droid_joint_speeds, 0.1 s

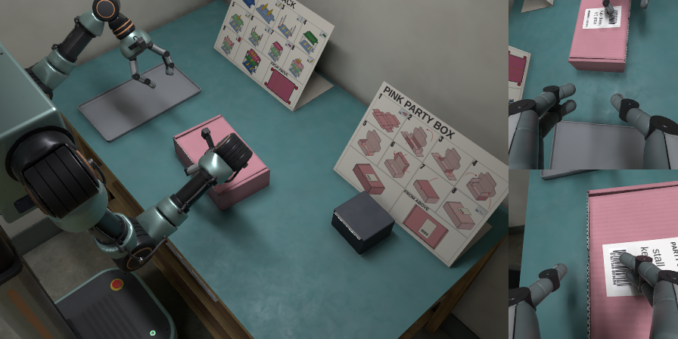R joints 8 -3 104 37 -108 20, 450 -79 100, 0 62 -79, 99 -9 -6, 70, tips 0 -42 146, 12 40 147, -12 49 147. L joints 17 20 112 56 -104 19, 505 187 204, 22 -56 -80, -97 0 -26, 43, tips 0 31 145, 12 -30 147, -12 -29 147. Torso joints 755. Base. Camera -25 -864 1231, 40 47 -79, 77 -64 0

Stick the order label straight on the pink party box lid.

[0.27, 0.03, -0.08, 0.07, -0.14, 0.14, 0.50, 0.000, 0.000, 0.000, 0.000, 0.000, 0.000, 0.000, -0.021, 0.002, 0.01, -0.01, -0.01, -0.01, 0.00, -0.01, 0.66, 0.000, 0.000, 0.000, 0.000, 0.000, 0.000, 0.000, 0.000, 0.000, 0.001, 0.000, 0.000, 0.00]
